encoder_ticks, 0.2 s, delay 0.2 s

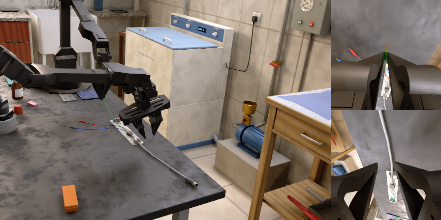R joints 38 43 54 10 67 -89, 511 -72 875, 11 30 -95, -81 -53 -26, 28. L joints 48 3 116 2 55 -5, 295 199 874, 5 -9 -99, 79 62 -2, 4. Camera 616 -1035 1346, -6 93 -37, 99 9 7
2483,2537,2666,2165,2814,1034,28,2597,2086,3367,2067,2673,1997,4

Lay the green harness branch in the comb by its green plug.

2483,2537,2666,2165,2814,1034,27,2543,2076,3439,2093,2620,1887,0
